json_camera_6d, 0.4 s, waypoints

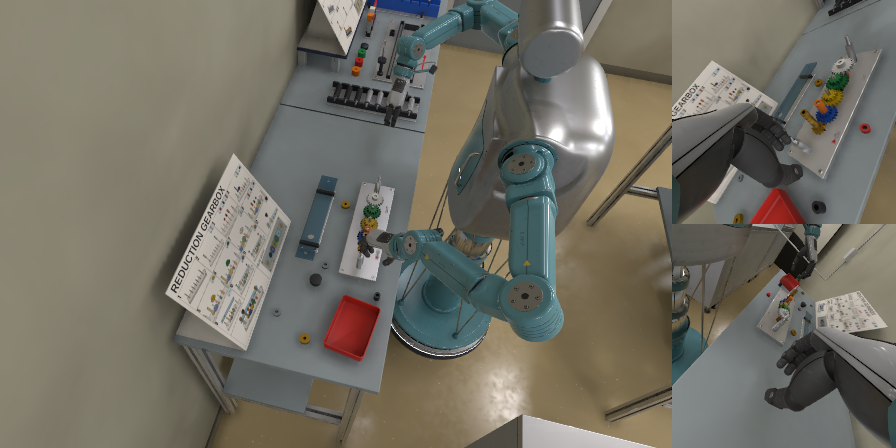R 191 -346 1510, -5 56 83, -40 75 -53, 34, tips 15 22 124, 21 72 126, 4 71 125. L 111 86 1220, -5 55 83, 77 55 -32, 34, tips 15 -22 124, 21 -71 125, 4 -71 125. Base. Camera 1180, 5 -56 -82
{"right": {"position": [0.191, -0.346, 1.510], "rotation": [0.917, 0.356, -0.182, -0.396, 0.747, -0.534], "gripper": 0.034, "thumb": [0.015, 0.022, 0.124], "index": [0.021, 0.072, 0.126], "middle": [0.004, 0.071, 0.125]}, "left": {"position": [0.111, 0.086, 1.220], "rotation": [0.639, -0.623, 0.451, 0.768, 0.553, -0.324], "gripper": 0.034, "thumb": [0.015, -0.022, 0.124], "index": [0.021, -0.071, 0.125], "middle": [0.004, -0.071, 0.125]}, "base": [0.000, 0.000, 0.000]}

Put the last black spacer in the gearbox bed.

{"right": {"position": [0.190, -0.346, 1.510], "rotation": [0.917, 0.356, -0.182, -0.396, 0.747, -0.533], "gripper": 0.034, "thumb": [0.015, 0.022, 0.124], "index": [0.022, 0.071, 0.126], "middle": [0.004, 0.071, 0.125]}, "left": {"position": [0.115, 0.166, 1.232], "rotation": [0.621, -0.631, 0.465, 0.783, 0.531, -0.324], "gripper": 0.034, "thumb": [0.015, -0.021, 0.124], "index": [0.021, -0.071, 0.125], "middle": [0.004, -0.071, 0.125]}, "base": [0.000, 0.001, 0.000]}
